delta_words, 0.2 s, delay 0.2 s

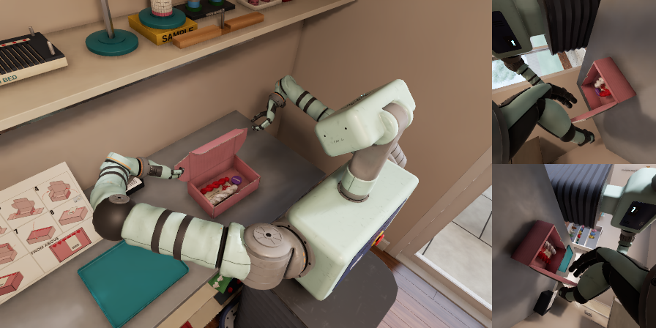R 119 800 967, -80 59 -10, 14 3 -99, 31, tips 13 18 104, 18 61 105, 3 61 105. L -177 800 692, 15 61 78, -98 -3 21, 58, tips 13 -4 105, 18 -74 105, 3 -75 106. Base. Camera 1017, 8 73 68, 99 -10 0

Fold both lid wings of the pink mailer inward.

R left 3 down 1 away 1 tipaway 0 close 1t500500500i500500500 L down 1 away 2 tipaway 0 open 1t500501500i500500500m500500500 B500500500
